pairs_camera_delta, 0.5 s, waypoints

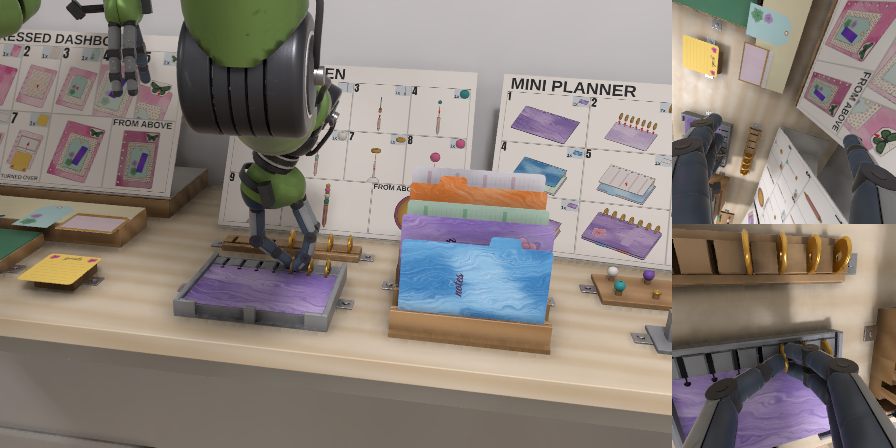R -64 50 994, 20 90 39, 97 -13 -20, 0, tips 0 -6 143, 12 8 146, -12 8 146. L -324 -232 1115, 6 94 33, -5 -33 94, 126, tips 0 75 145, 12 -74 147, -12 -74 147. Base. Camera 434, 3 -94 -35

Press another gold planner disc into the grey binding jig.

R: position x=+1 y=-3 z=-2 rotation rx=-0.2 ry=+0.0 rz=+0.0 thumb thumb_x=+0 thumb_y=+26 thumb_z=-16 index index_x=+0 index_y=-23 index_z=-12 middle middle_x=+0 middle_y=-24 middle_z=-13 | L: position x=+1 y=+0 z=+3 rotation rx=-0.1 ry=+0.0 rz=+0.0 | base forward=+0 left=+0 turn_left=+0.0
